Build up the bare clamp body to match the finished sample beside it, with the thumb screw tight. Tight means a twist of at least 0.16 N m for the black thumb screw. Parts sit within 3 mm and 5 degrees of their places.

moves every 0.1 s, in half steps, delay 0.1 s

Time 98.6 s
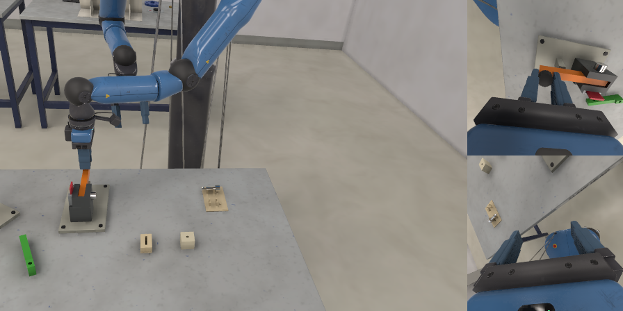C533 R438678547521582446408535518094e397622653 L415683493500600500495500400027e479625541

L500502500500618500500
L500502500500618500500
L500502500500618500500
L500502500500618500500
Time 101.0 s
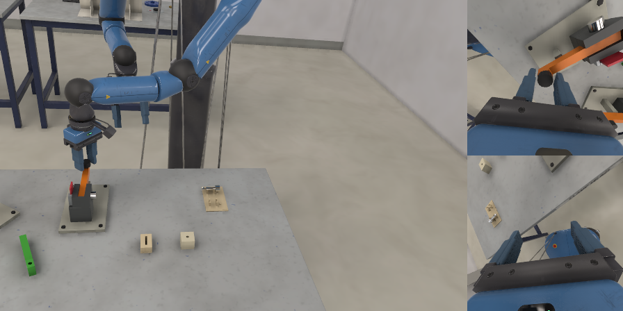C533 R438678547521582446408535518094e397622653 L415683493499600500469500405037e479625541

L500498500500382500500
L500500500502384500500
L500500500502382500500
L500500500500382500500
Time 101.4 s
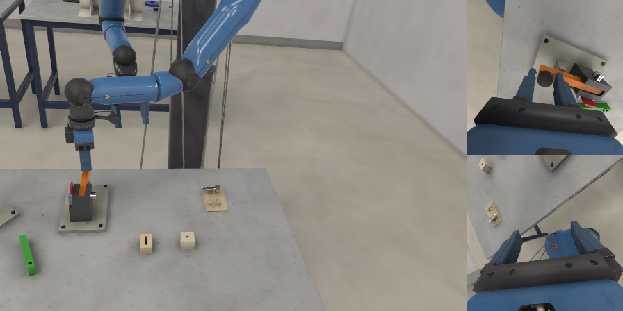C533 R438678547521582446408535518094e397622653 L415683493499600500555501416037e479624541

L502500500500382500500
L500500500502382500500
L500500500502382500500
L500498500500382500500
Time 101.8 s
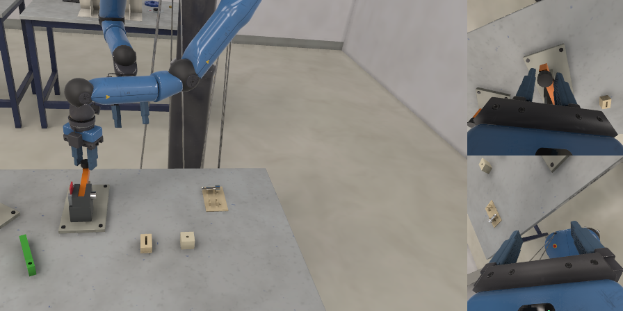C533 R438678547521582446408535519094e397622653 L415683493500600501600501491037e479624541

L500500500500382500500
L500500500500382500500
L500500500500384500500
L500498500502382500500
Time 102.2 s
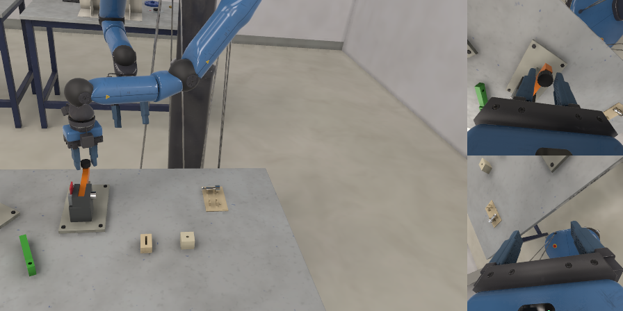C533 R438678547521582446408535519094e397622653 L415683492500600500569500572037e479624541

L500500502502382500500
L500500500500382500500
L500500500500382500500
L502498500500390500500
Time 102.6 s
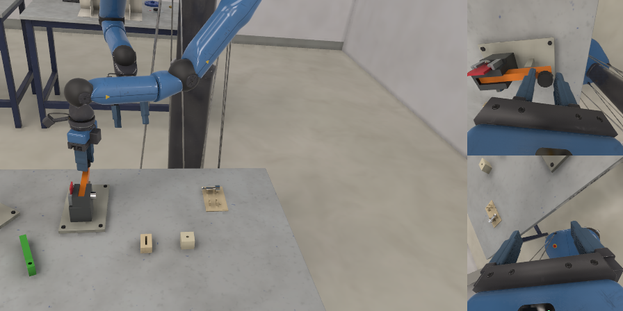C533 R438678547521582446408535519094e397622653 L415683492500600500487499599037e479624541

L502500500500432500500
L500500500500476500500
hold
hold
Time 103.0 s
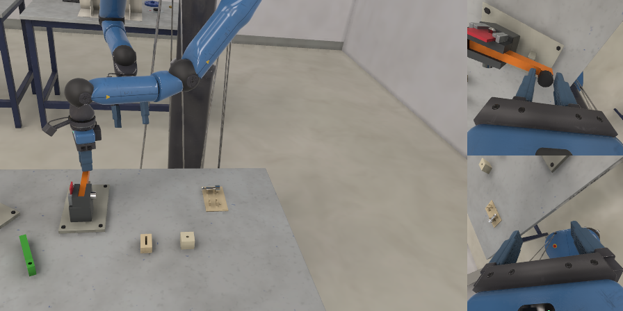C533 R438678547521582446408535519094e397622653 L415683492499600500457499590037e479624541

L500500500500502500481
hold
hold
hold
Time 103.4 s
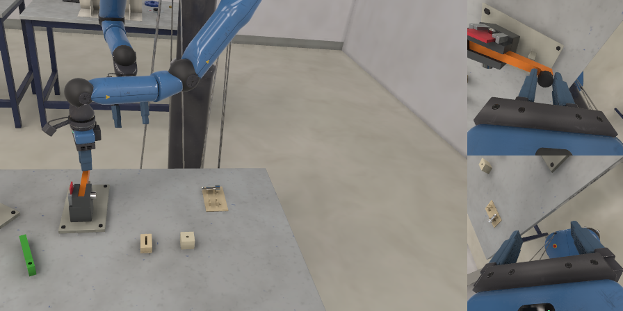C533 R438678547521582446408535519094e397622653 L415683493499600500458499591027e479624541

hold
hold
L500498500500508500500
L500498500500550500500
L500500500500594500500
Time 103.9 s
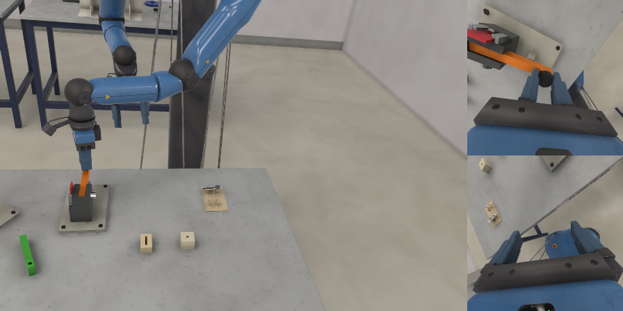C533 R438678547521582446408535519094e397622653 L415683493499600501464499593027e479624541

L500500500498614500500
L500500500498618500500
L500498500500618500500
L500498500500618500500
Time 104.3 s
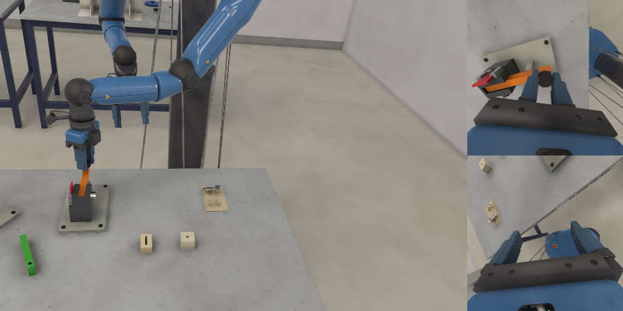C533 R438678547521582446408535518094e397622653 L415683493500600501557499582027e479624541

L500500500498618500500
L500500500498618502500
L500500498500618502500
L500500498500618500500
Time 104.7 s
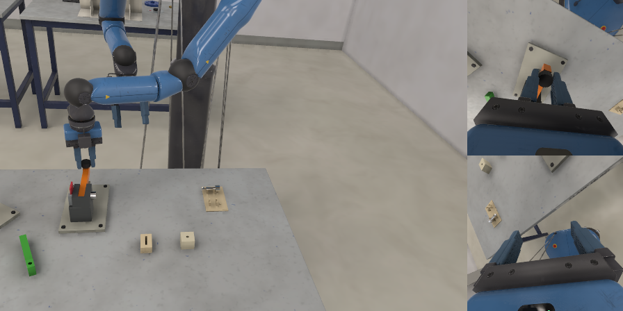C533 R438678547521582446408535518094e397622653 L415683493500600501600500507027e479624541

L500500498498618500500
L500500500500618500500
L500500500500618500500
L500500500500618502500
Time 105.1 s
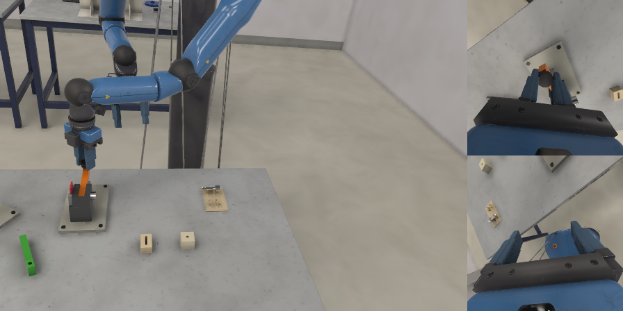C533 R438678547521582446408535518094e397622653 L415683493500600500575500434027e479624541

L500500500500616502500
L500500500500618500500
L500500500500618500500
L500500500502618500500
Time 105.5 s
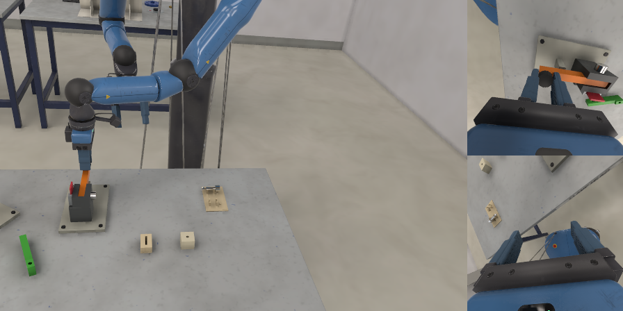C533 R438678547521582446408535518094e397622653 L415683493500600500495500400027e479625541

L500500500502618500500
L500500500500618502500
L500500500500618502500
L500500500500618500500
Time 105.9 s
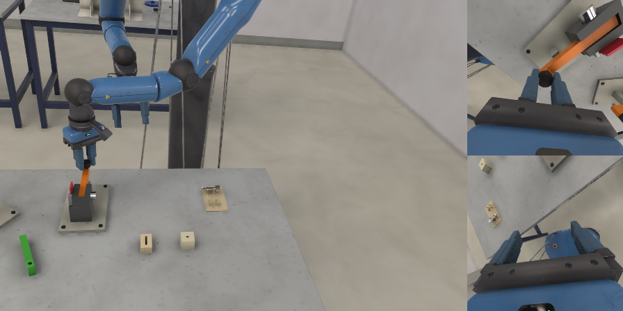C533 R438678547521582446408535518094e397622653 L415683493499600500419499441027e479625541

L500500500500618500500
L500500500500618500500
L500500500500618500500
L500500500500610500510
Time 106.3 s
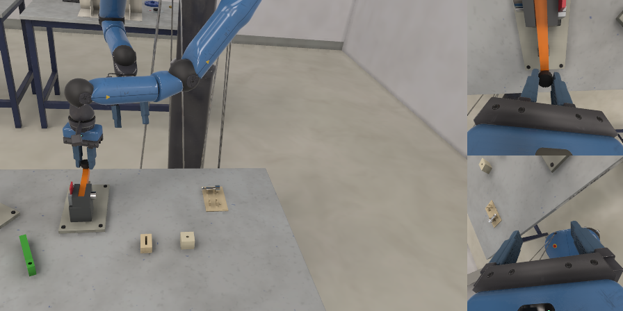C533 R438678547521582446408535519094e397622653 L415684493500600500407500538027e479624541

L500500500500568500500
L500500500500524500500
hold
L500498500500492500500
